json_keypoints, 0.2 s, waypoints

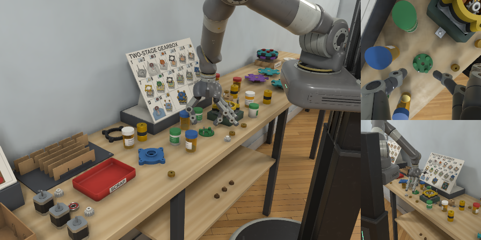R 428 -84 64, 0 0 -100, -100 -7 0, 64, tips 0 -46 176, 30 121 160, 0 41 178, -30 120 161. Base. Camera 363 1117 647, 13 -89 -44, -99 -15 1
{"arm": {"points": [427.8, -83.4, 184.2, 469.5, -80.8, 64.2, 386.0, -86.3, 64.2], "thumb": [0.0, -46.2, 175.8], "index": [30.3, 121.4, 160.1], "middle": [0.0, 40.8, 177.9], "ring": [-30.3, 120.0, 161.2]}, "base": [0.0, 0.0, 0.000]}

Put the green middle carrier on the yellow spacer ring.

{"arm": {"points": [427.7, -83.2, 184.2, 471.8, -80.6, 64.2, 383.8, -86.6, 64.2], "thumb": [0.0, -47.1, 175.6], "index": [30.3, 124.6, 157.0], "middle": [0.0, 44.6, 177.6], "ring": [-30.3, 124.2, 157.1]}}
